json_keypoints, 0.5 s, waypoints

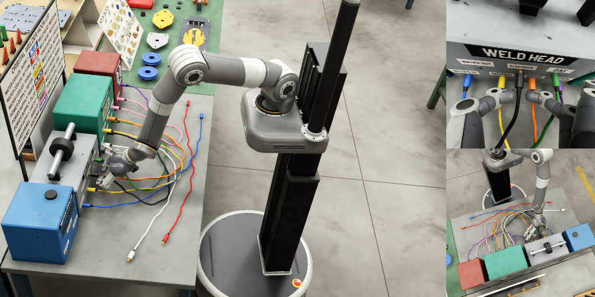R 689 52 80, 63 -21 -74, -16 -98 14, 16, tips 0 -21 158, 30 122 159, 0 19 160, -30 120 161. Base. Camera 465 1417 1490, -13 -73 -67, -99 8 9
{"arm": {"points": [613.0, 77.1, 169.0, 692.0, 70.1, 77.2, 686.3, 34.7, 82.1], "thumb": [0.0, -21.1, 157.8], "index": [30.3, 122.5, 159.0], "middle": [0.0, 18.5, 160.0], "ring": [-30.3, 119.7, 161.3]}, "base": [0.0, 0.0, 0.000]}

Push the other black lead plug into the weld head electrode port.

{"arm": {"points": [613.1, 77.3, 167.3, 691.1, 63.7, 76.4, 687.5, 41.4, 79.5], "thumb": [0.0, -14.1, 157.8], "index": [30.3, 124.9, 156.6], "middle": [0.0, 10.4, 160.1], "ring": [-30.3, 124.7, 156.3]}}
